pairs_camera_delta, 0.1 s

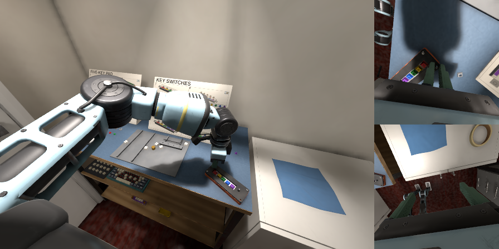R 454 167 223, 0 80 60, 95 19 -25, 110. L 113 158 512, 0 80 60, 19 -59 79, 12. Base. Camera 468, 0 -80 -60

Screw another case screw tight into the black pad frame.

R: position x=+0 y=+0 z=+0 | L: position x=+0 y=+0 z=+0 grip=-12 | base forward=+0 left=+0 turn_left=+0.0
